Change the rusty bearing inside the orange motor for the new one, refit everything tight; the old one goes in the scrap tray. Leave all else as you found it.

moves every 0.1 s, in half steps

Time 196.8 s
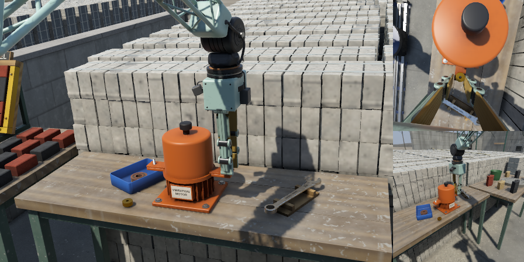C520 R510619516500600500536500593035e455480427

R499502516
R476502521
R461498520
R459498521
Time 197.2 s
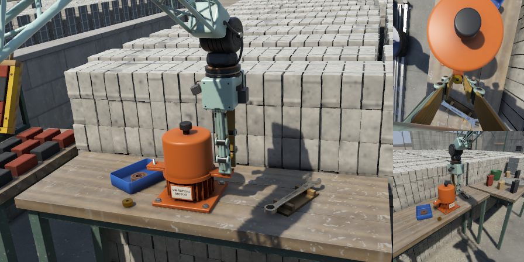C520 R507620519500600499536501593035e453482429

R465498509
R478498494
R501498484
R524500479
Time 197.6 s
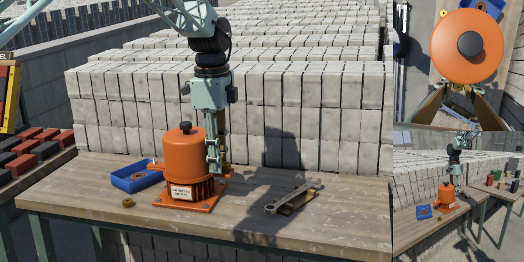C520 R502619519501600500536499593035e450478429

R539502480
R543502479
R536502486
R523502503
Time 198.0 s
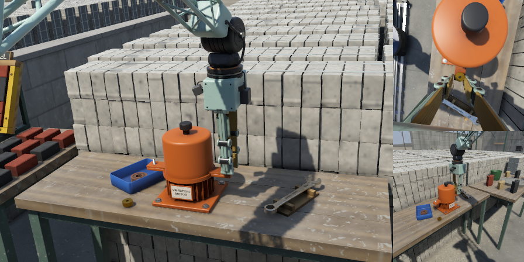C520 R510619516500600501536499593035e455480427

R499500516
R476500521
R461498518
R457498519
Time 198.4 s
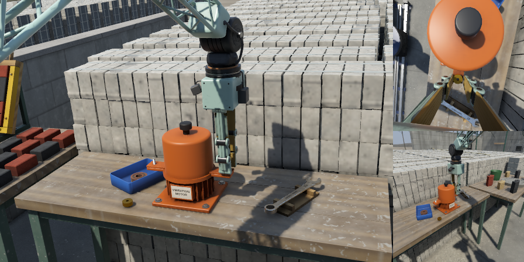C520 R507620519500600500536500593035e453481429

R465498509
R479498496
R503500483
R524500479
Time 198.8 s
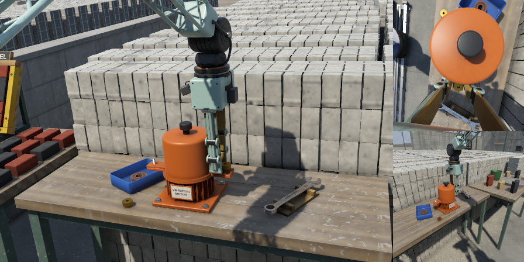C520 R502619519501600500536500593035e450478429

R539502480
R543500479
R534500489
R521502502
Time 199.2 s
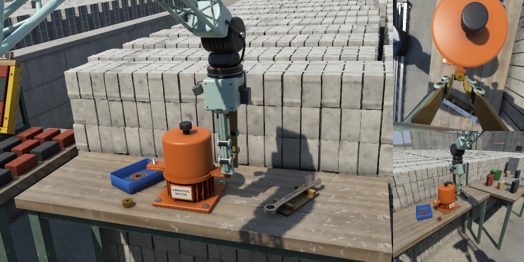C520 R510619516500600500536500593035e455480427

R499502516
R476500521
R461498520
R457498521
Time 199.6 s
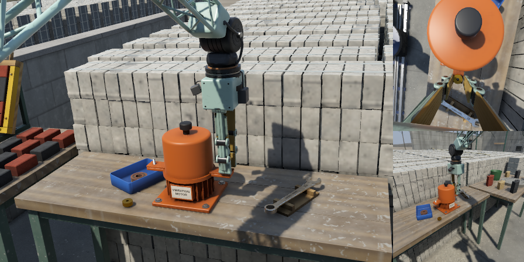C520 R507620519500600500536500593035e453481429

R465498509
R478498494
R502498481
R524500479
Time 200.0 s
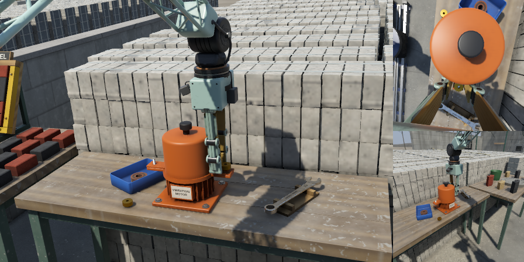C520 R502619519501600500536499593035e450478429

R539502484
R546500484
R537502492
hold
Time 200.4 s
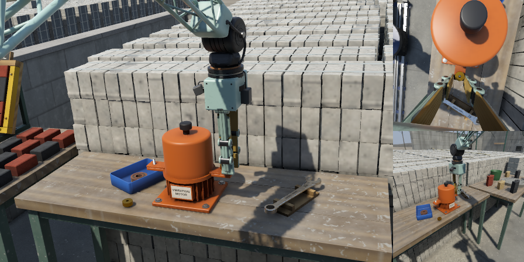C520 R510619517500600500536500593035e455481427

hold
R498498500
hold
hold
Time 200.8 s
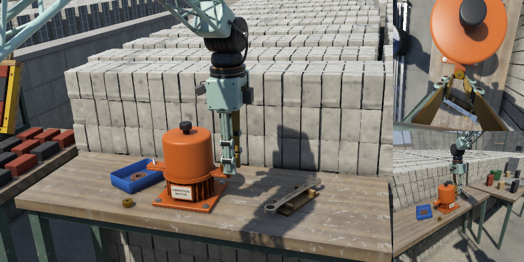C520 R511619517500600500536500593035e455481427

R501500504
R500500510
R487502515
R469500517
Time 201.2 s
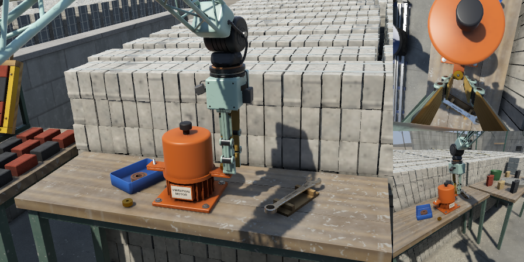C520 R510619518500600500536500593035e455482428

R459500521
R459500517
R470500504
R486498491
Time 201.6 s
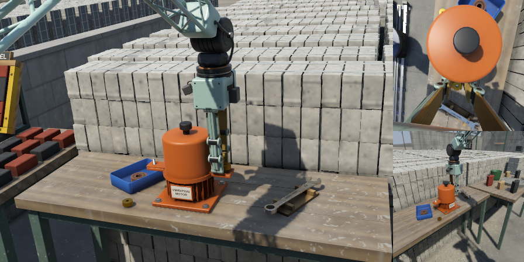C520 R502620521500600500536500593035e450480430

R512500481
R532500479
R543502479
R541500481
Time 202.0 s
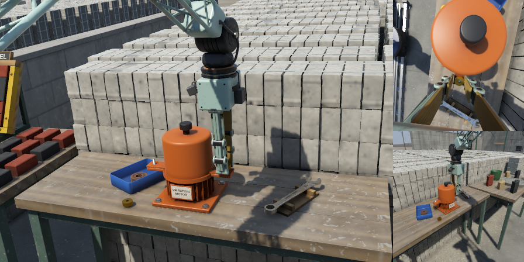C520 R507619517500600500536500593035e453479428

R530500496
R514500507
R490502519
R468502521
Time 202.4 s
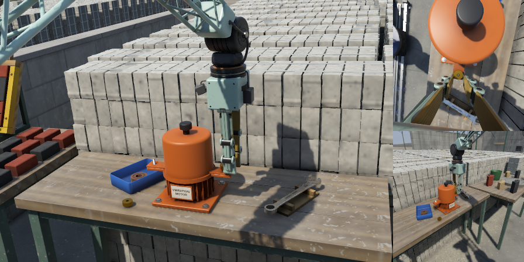C520 R510620518499600500536500593035e455482428

R459498519
R461498518
R470498504
R486498491
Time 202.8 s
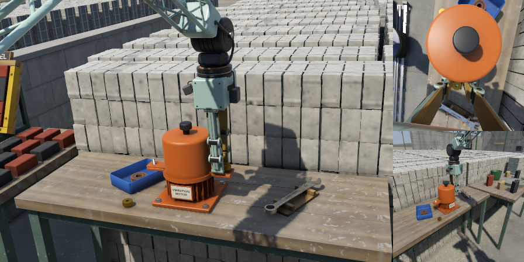C520 R502620521500600500536500593035e450480430

R510498480
R532500479
R543502479
R541502479
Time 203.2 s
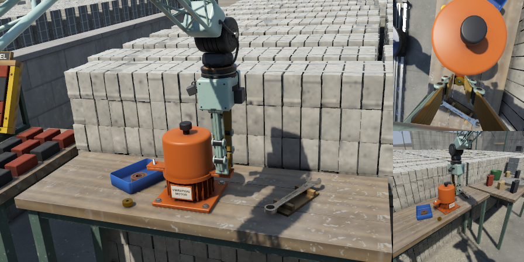C520 R507619517500600501536499593035e453479427

R529502494
R514502509
R490502520
R468500521
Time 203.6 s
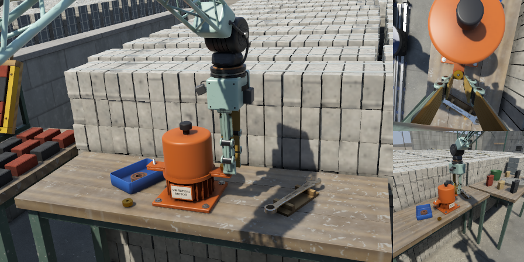C520 R510620518499600500536500593035e455482428

R459498521
R461498516
R470498504
R483498489
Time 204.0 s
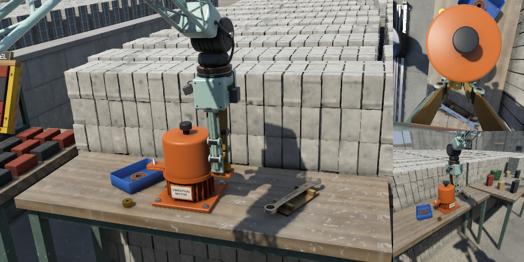C520 R502620521500600500536500593035e450480430

R512498479
R532502479
R543502479
R541502481
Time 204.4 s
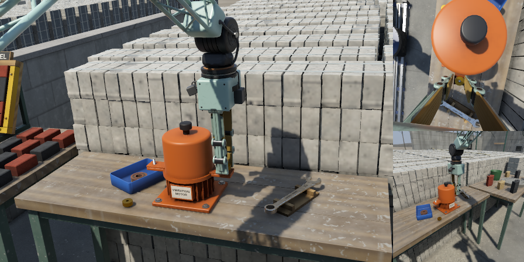C520 R507619517500600501536499593035e453479428

R529502494
R514500509
R488500521
R469500519
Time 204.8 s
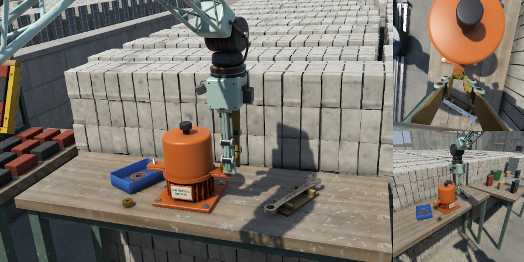C520 R510619518499600500536500593035e455482428

R459500521
R459500517
R470500504
R485500489
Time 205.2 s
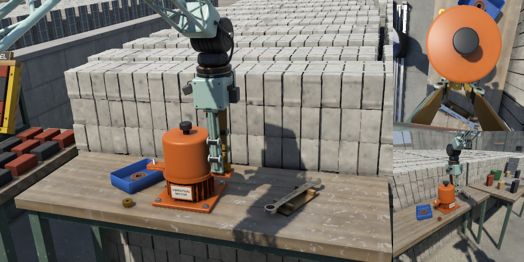C520 R502620521500600500536500593035e450480430

R512498479
R531500481
R543500483
R544500487
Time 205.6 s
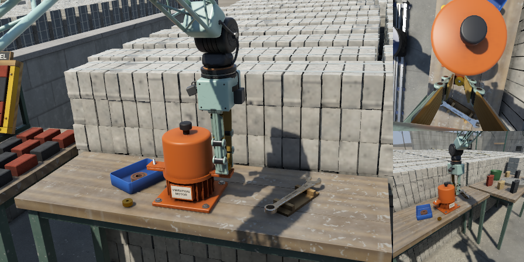C520 R507619518500600501536499593035e453479428

R529500494
R512500498
R500500500
hold
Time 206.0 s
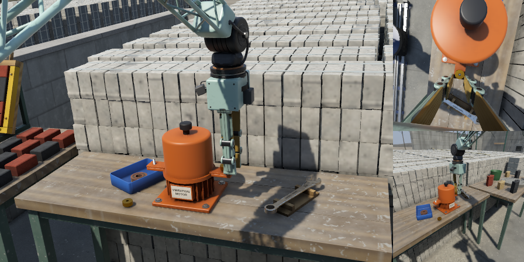C520 R511619517500600500536500593035e456481427

R500500502
R501500506
R500500510
R486500513
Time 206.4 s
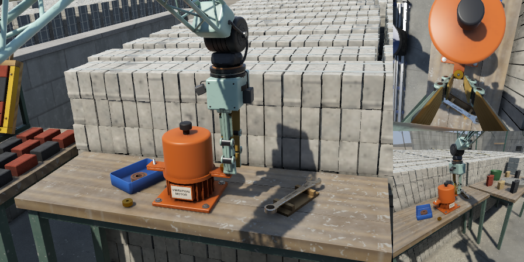C520 R511619518500600500536500593035e455482428

R469500517
R456500515
R459500511502498500500
R484498499500484500500
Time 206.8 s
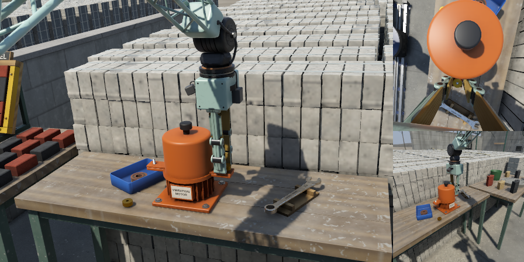C520 R503620520500600500536500593035e451480429

R514498491500468500500
R523502491500462502500
R515502495500458502500
R504500499500442500500
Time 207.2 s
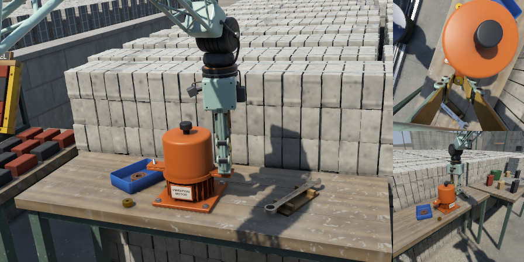C520 R506619518500600500510500600035e453480428

R502500500500426500500
R500498500500432500465
R500500500500464500500
hold
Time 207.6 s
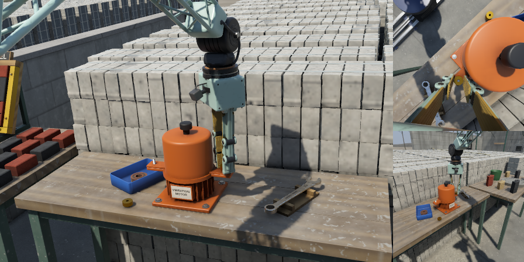C520 R506619518500600500467500594029e453480428

hold
R500500500500516500500
R500500500500546500500
R500500500500572500500
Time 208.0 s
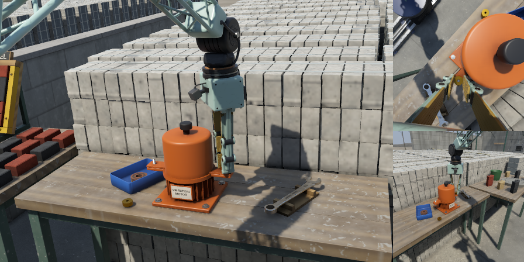C520 R506619518500600500481500598028e453480428

R500500500500582500500
R500500500500584500500
R500498500500584500500
R500498500500584500500
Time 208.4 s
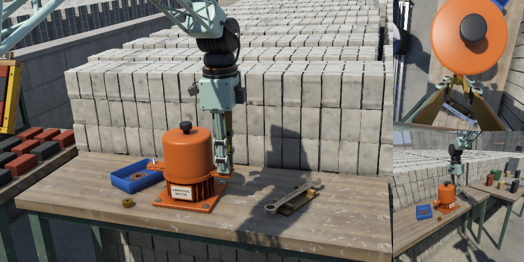C520 R506620519500600500540500592027e453480428

R500498500500582500500
R500498498500582500500
R500498498500584500500
R500498498500588500500
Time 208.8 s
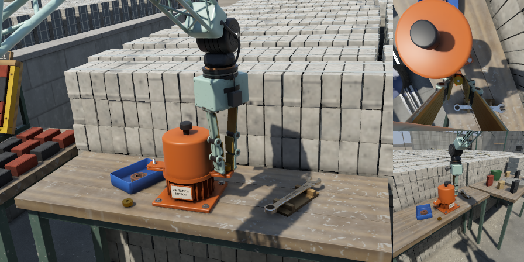C520 R506620519500600500584500555028e453480429

R500498500500586500500
R500498500500560500500
hold
hold
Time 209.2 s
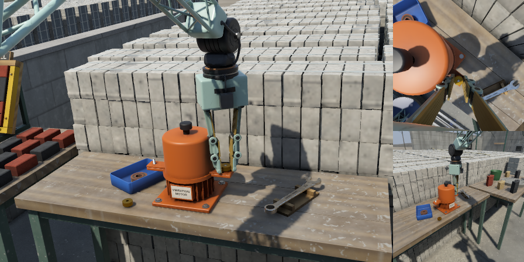C520 R506620518500600500599500515027e453480429

R500498500500500500500
hold
R500498500500500500510
R500498500500500500508
R500498500500496500500
R500498500500470500500
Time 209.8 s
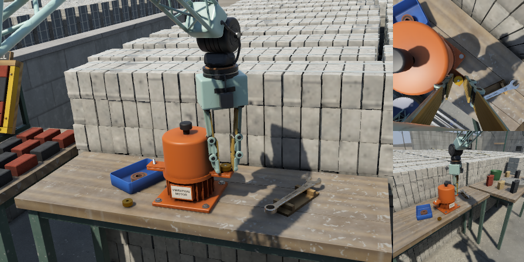C520 R506619518500600500599500516035e453480428

R500500500500440500500
R500500498500424500500
R500500498500420500500
R500500500500420500500
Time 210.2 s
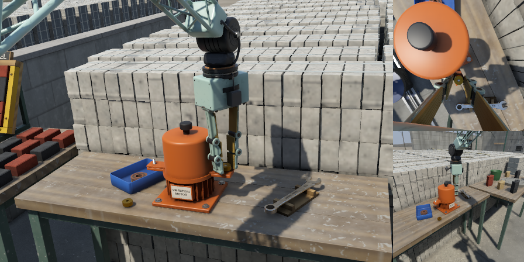C520 R506619518500600500578500562035e453480428

R500502502500420500500
R500500500500422500465
R500500500500450500500
hold
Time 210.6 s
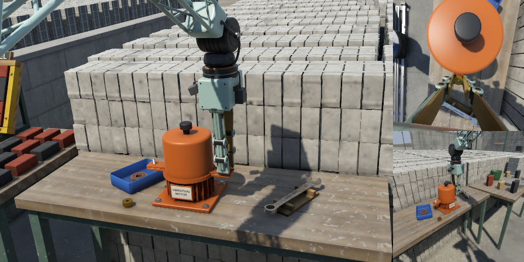C520 R506620518500600500537500593029e453480428

hold
R500500500500506500500
R500500500500534500500
R500500500500566500500
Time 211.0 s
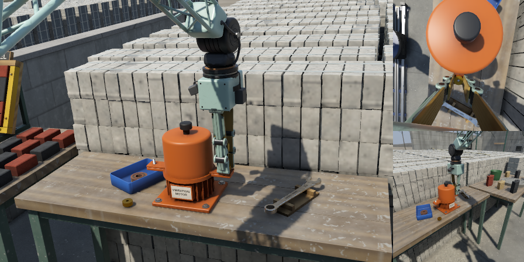C520 R506620518500600500545500589028e453480428

R498498500500582500500
R500498500500584500500
R500498500500582500500
R500498498500558500500
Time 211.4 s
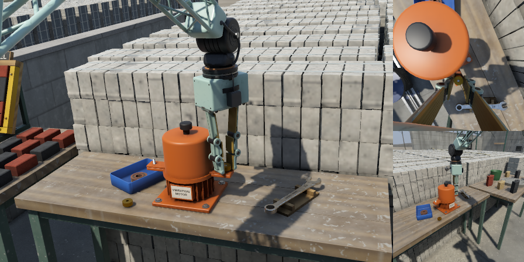C520 R506620519500600500586500550029e453480429

R500498498500526500500
hold
hold
R500498500500502500510
R500498500500502500507
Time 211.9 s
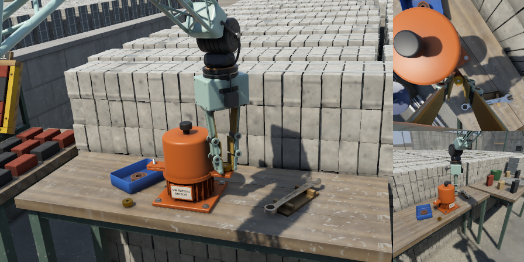C520 R506620518500600500591500541028e453480429

hold
hold
hold
hold
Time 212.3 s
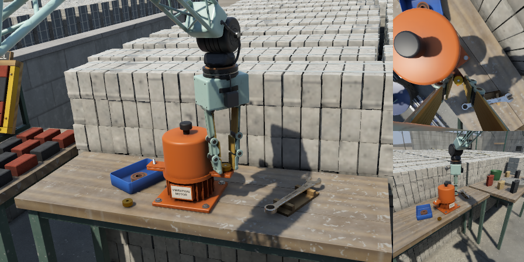C520 R506619518500600500591500541035e453480428

R500470500500498500500
R500436500500496500500
R500406498500490500500
R498400500500484500500
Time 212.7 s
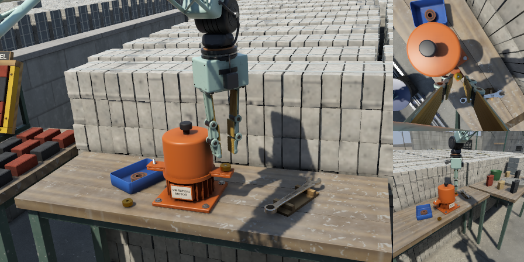C520 R506605518500600500589500545035e451474426

R492396500498482500500
R482396500498480500500
R460410502498480500500
R435426503498482500503
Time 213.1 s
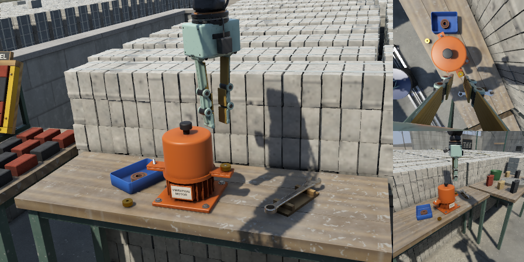C520 R500585518501600501582499558035e446463421

R411454502498482500500
R400480500498482502504
R394500502498482502500
R395508504498480502500
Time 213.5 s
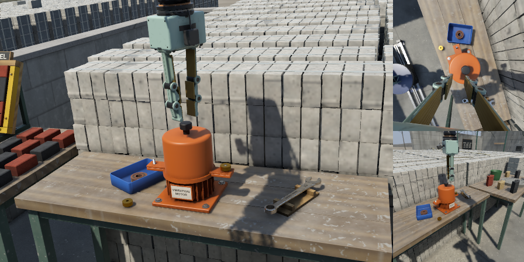C520 R479581519501600501573499568039e434453419

R394512502498480502500
R394512502498482502500
R394514502498482502500
R396522503498482502500
